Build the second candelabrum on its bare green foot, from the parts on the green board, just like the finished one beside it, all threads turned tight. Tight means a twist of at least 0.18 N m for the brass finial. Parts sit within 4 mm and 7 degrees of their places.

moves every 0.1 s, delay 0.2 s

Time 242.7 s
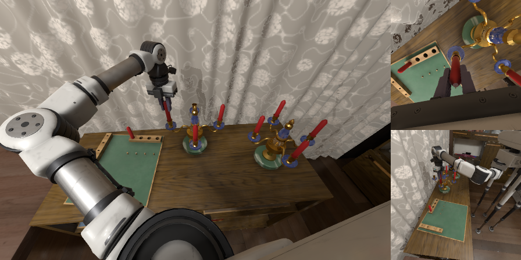C547 R471600374504600499597496475019e425555295

R500505500
R500505500
R500505500
R500504500
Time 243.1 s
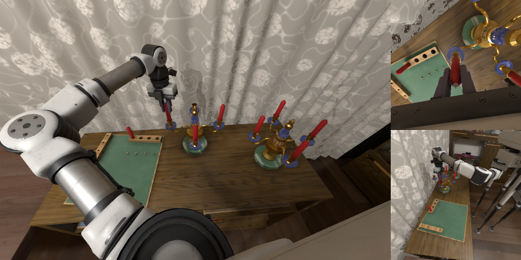C547 R471603374504600499597496475019e425556295

R500504500
R500505500
hold
hold
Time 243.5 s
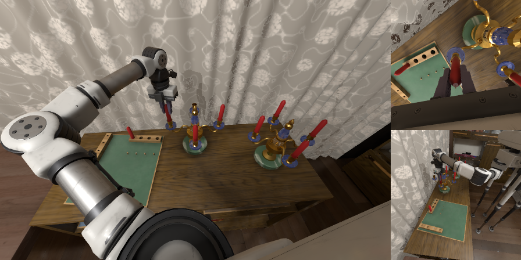C547 R471605374504600499597496475019e425557295

hold
R500500500500500500515
hold
hold
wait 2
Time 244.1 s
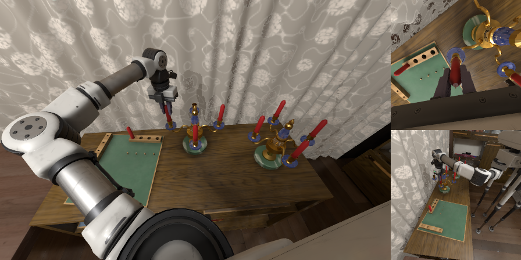C547 R471605374504600499597496475023e425557295

hold
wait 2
R500487500
R500474500
R498462500501500500500
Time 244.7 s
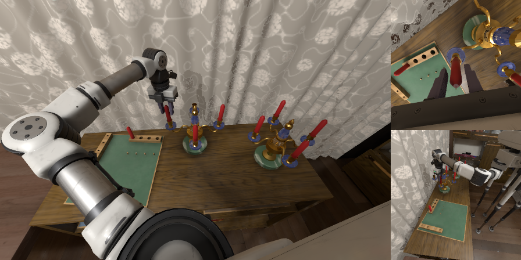C547 R471605374504600499597496475034e425557295

R492457501502500499500
R477463503504500499500
R463477505506500499500
R456496507508500499500
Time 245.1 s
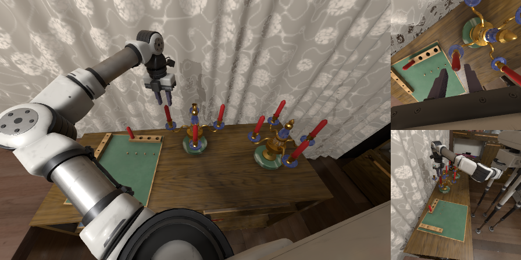C547 R470590374505600501597496475034e426550294

R457513507509501498500
R462527506509501498500
R466535505509501498500
R467537505509500498500
